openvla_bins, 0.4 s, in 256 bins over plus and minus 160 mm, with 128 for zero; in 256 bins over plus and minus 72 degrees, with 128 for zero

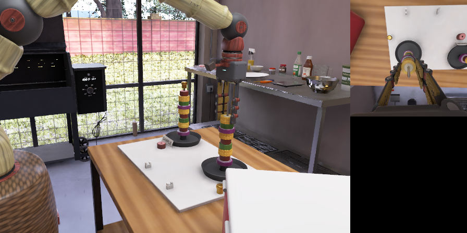R 171 -3 960, -2 96 29, -51 -26 82, 42. Camera 487, 1 -96 -29

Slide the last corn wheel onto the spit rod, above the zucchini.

127 127 128 128 128 128 102
